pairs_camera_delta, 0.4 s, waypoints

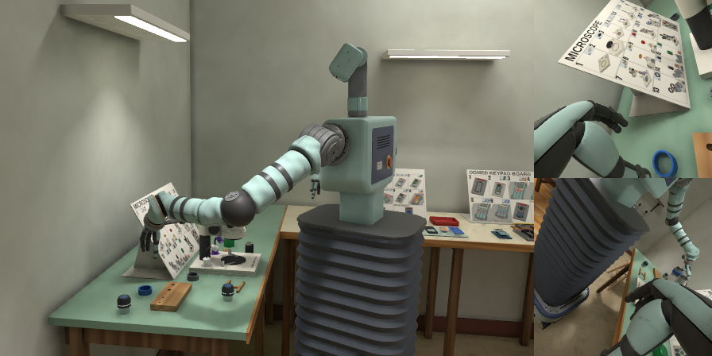R 213 73 1968, -2 98 18, -36 16 -92, 59, tips 12 -10 103, 12 88 104, 5 37 62. L -373 235 1438, -7 98 18, 61 19 -77, 59, tips 13 -3 105, 20 -75 106, 5 -76 105. Base. Camera 631, 2 -98 -17

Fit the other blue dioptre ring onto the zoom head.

R: position x=+0 y=+0 z=+0 grip=+1 thumb thumb_x=+0 thumb_y=+0 thumb_z=+0 index index_x=+0 index_y=+1 index_z=+0 middle middle_x=+0 middle_y=+1 middle_z=+1 | L: position x=-22 y=+87 z=+15 rotation rx=+0.1 ry=-15.0 rz=-5.7 grip=+1 thumb thumb_x=+0 thumb_y=+0 thumb_z=+0 index index_x=+0 index_y=+0 index_z=+0 middle middle_x=+0 middle_y=+0 middle_z=+0 | base forward=+0 left=+0 turn_left=+0.0
